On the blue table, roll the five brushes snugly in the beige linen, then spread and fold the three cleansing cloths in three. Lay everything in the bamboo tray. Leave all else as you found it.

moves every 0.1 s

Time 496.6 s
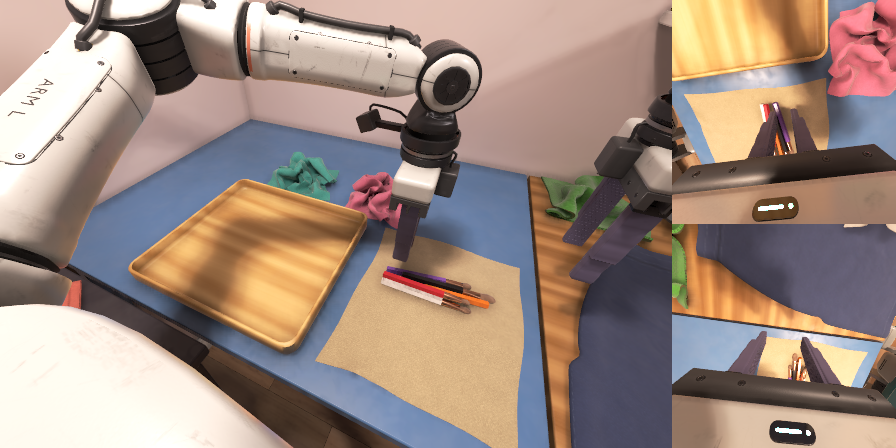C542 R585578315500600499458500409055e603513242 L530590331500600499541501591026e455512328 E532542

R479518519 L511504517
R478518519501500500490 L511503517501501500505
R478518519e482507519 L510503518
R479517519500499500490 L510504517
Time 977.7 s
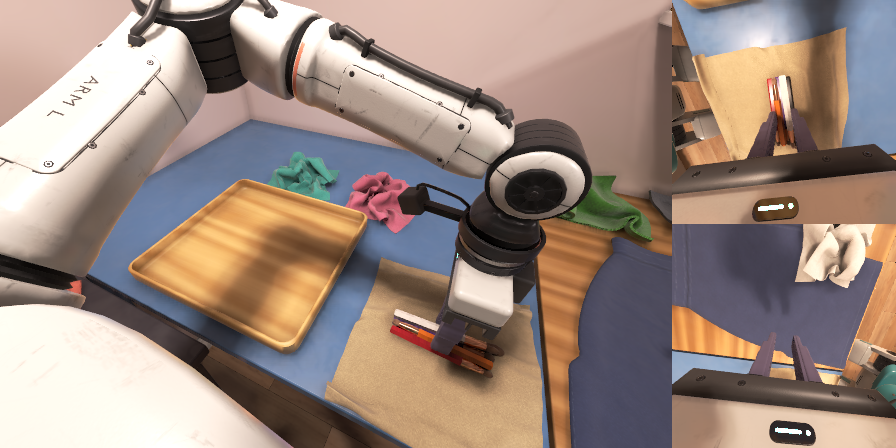C542 R603576284500600500458500409030e622521213 L539597296500600500542500591027e472511323 E532542

hold
hold
hold
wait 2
R498500501 L500498500
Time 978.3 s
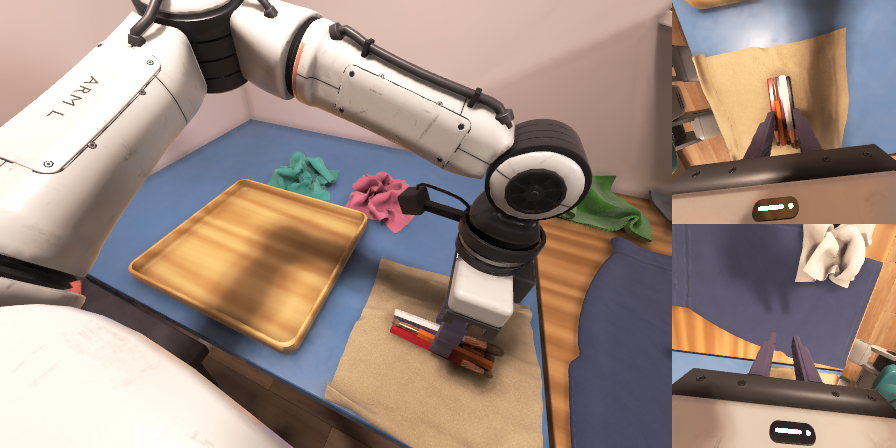C542 R603576284500600500458500409030e622521213 L539597296500600500542500591034e472511323 E532542

R496501503 L500495500
R493502505 L500491500
R490503507500500500497 L499488502500500500497e496492498
R485505510 L498488507500500500497
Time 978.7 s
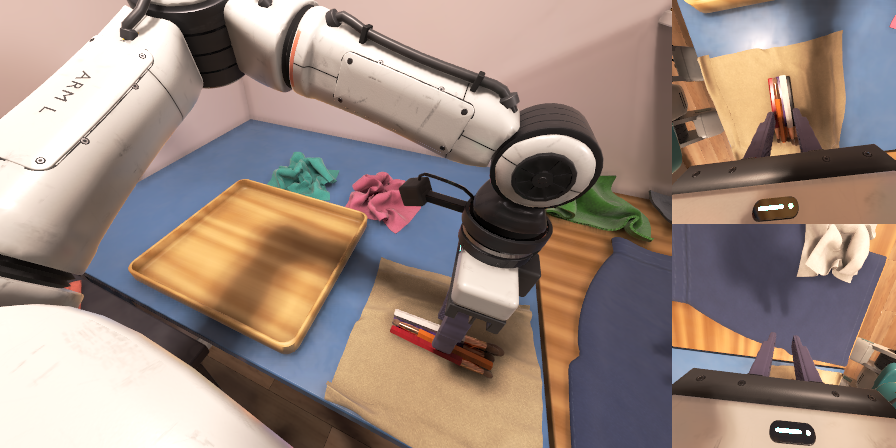C542 R600577286500600500458500409030e621521215 L538593296500600500542500591034e471509323 E532542

R481507514500500500496 L496489511
R477509518 L494491516
R474510519 L492493522500500500491
R472511520e488498524 L491496526
